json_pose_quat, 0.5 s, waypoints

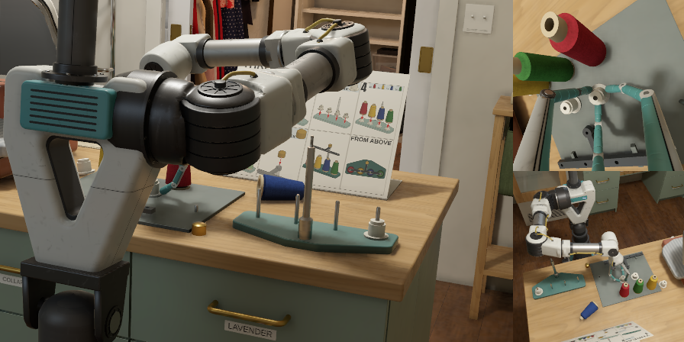R 553 134 928, 32 21 -92, -77 -51 -38, 32, tips 0 -20 199, 20 11 199, -21 12 200. Base. Camera -1018 -604 1414, 92 30 -25, 32 -94 6
{"arm": {"position": [0.553, 0.134, 0.928], "rotation": [0.173, -0.863, 0.465, -0.091], "gripper": 0.032, "thumb": [0.000, -0.020, 0.199], "index": [0.020, 0.011, 0.199], "middle": [-0.021, 0.012, 0.200]}, "base": [0.000, 0.000, 0.000]}

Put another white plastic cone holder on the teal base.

{"arm": {"position": [0.542, 0.084, 0.969], "rotation": [0.161, -0.843, 0.506, -0.092], "gripper": 0.016, "thumb": [0.000, -0.016, 0.198], "index": [0.011, 0.006, 0.197], "middle": [-0.012, 0.007, 0.197]}}
